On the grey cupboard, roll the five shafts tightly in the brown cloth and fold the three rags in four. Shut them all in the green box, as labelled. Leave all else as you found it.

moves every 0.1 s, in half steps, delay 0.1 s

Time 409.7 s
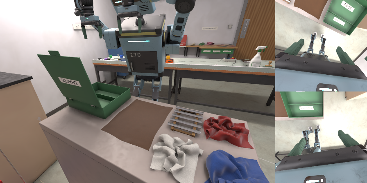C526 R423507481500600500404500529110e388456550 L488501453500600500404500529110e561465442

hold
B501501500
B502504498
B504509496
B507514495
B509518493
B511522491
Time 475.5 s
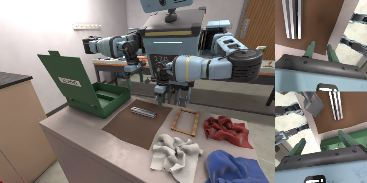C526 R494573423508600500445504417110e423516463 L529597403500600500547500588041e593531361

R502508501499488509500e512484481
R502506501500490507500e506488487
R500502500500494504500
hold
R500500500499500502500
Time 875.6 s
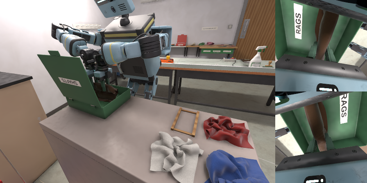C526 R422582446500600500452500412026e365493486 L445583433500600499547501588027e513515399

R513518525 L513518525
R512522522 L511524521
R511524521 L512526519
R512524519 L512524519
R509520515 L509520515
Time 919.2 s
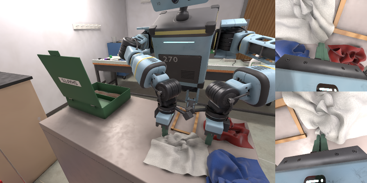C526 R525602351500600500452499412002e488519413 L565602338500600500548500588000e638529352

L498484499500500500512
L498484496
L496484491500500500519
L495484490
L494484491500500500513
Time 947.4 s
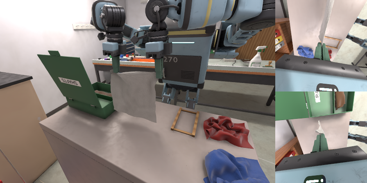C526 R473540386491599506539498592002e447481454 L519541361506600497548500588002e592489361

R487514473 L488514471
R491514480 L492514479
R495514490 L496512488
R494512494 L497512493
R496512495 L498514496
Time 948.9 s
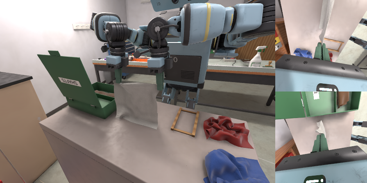C526 R475554390491599505539499592002e444486454 L521554365505600497548500588002e595495358

R513524527 L516522527e509500496
R513522527 L515520526
R513522527 L515522526
R513522525 L513524525
R511520524 L514522523
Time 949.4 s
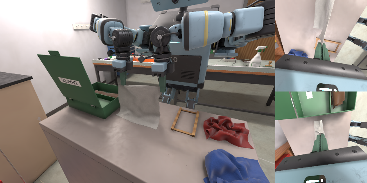C526 R479559397491599505539499592002e443487456 L525560372505600497548500588002e596496357

R511522524 L514520523
R513522525 L514520523
R513522525 L514522523
R511522524 L514522523
R511522524 L514522523
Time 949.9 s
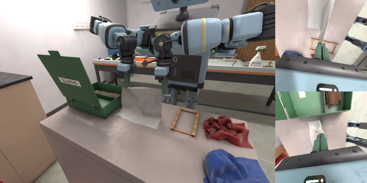C526 R483566404491599505539499592002e441490458 L529566379505600497548500588002e598499356

R513522525 L514522523
R511520524 L514520523e500500500
R507516519 L511516516
R504512512 L505510510
R504510509 L505510508
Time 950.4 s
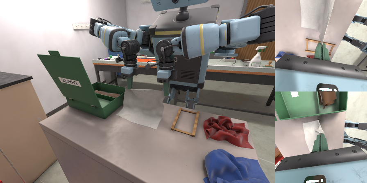C526 R485571409491599505539499592002e440492459 L532571384505600497548500588002e598500356

R503508507 L506508506
R502506504 L504506505
R499502502 L502502501
hold
hold
hold
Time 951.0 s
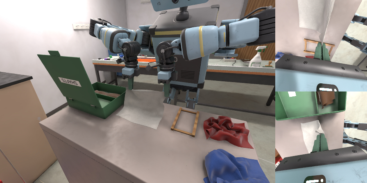C526 R486572410491599505539499592002e440492459 L532573385505600497548500588002e598501355

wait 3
R498508496500500500500 L497506498
R497514493498500499500 L495514497
R498518492 L493518496500500500500
R496518491498498499500 L493518496
R495518490 L491518492
R490518489e500506496 L490518489
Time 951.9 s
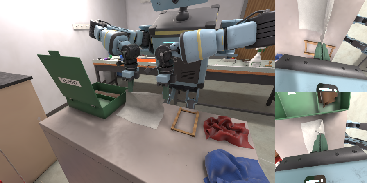C526 R486575409492600504538499592002e439494458 L531576384505600497548500588002e596503355

R489518488e502504494 L490518486
R490518486e504504490 L490518486
R491516487e504506490 L489516488
R490520489 L490520489
R488520485 L488518485
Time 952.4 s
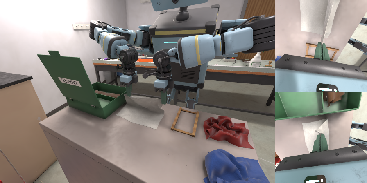C526 R483581405492600504538499592002e440497456 L528582381505600497548500588002e594507356

R486520484 L487520483
R487522483 L487522480
R487522483 L487522480
R487522483 L486522481
R486522484 L486522481
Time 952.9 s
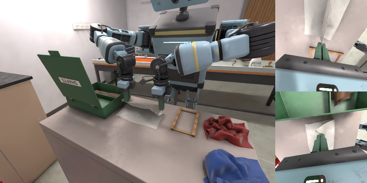C526 R480586401492600504538499592002e440500454 L525587376505600497548500588002e592511356

R486522484 L487522483
R489522484 L487522483501498503500e493506503
R489520484 L487520483e493508503
R489520484 L488518481500500500500
R489520484 L487520483
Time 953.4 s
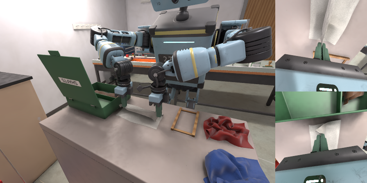C526 R476592396492600504538499592002e441504451 L521593371504600497547500588002e590514357

R487518483 L487520483
R490516486 L491516485
R493514489 L491512487
R493510489 L492512490
R492510490 L493512489
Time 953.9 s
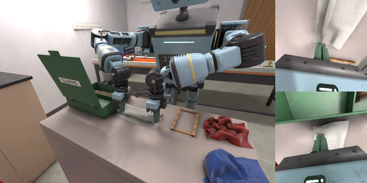C526 R473597392493600504538499592002e442508448 L518598366505600498547500588002e587519358

R492512490 L493510489
R494512491 L492510490
hold
L499502497
R500500500
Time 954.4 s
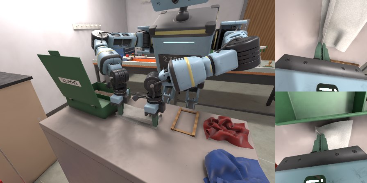C526 R472600390493600504538499592002e443509447 L516600364505600497547500588002e586520359

hold
hold
R499502497 L499502497
R498502492 L499502494
R498504489 L498504492
R499504490502500501500 L498504492
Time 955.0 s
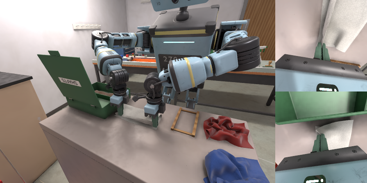C526 R471600389493600504538499592002e443510447 L516601363505600497547500588002e586521359

hold
hold
hold
R498500496500500500510 L498500496500502500507
R495500492500500500513 L497500493502502501513
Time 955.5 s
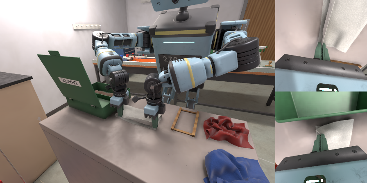C526 R471600388492600505538499592004e444510445 L516601362505600497548500588008e586521359

R495500492 L494500494
R496500495497502501507 L495500492500500500507
R496500495e502494497 L495500492
R494500494500500500504 L496500495500500500504
R495498492 L497500493
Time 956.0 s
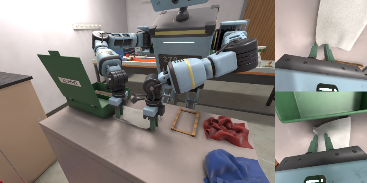C526 R470600386492600504539500592026e444510445 L515601360505600498548499588026e585522359

R496498491500500500504 L495498492500500500504
R498498492 L495498492
R497496493 L495496492
R496488495 L497488493e497488501
R498480496500500500504 L498480496500500500504
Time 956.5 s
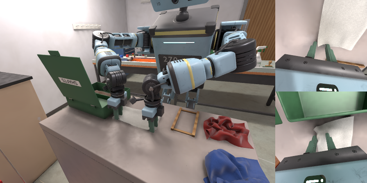C526 R469600384492600504539499592030e445510444 L514600358505600498548499588030e584522360

R499476497 L498476499
R501476498 L501476498
R508474498 L504474500
R515472498500500500504 L508472503500500500504
R520470498 L510470504
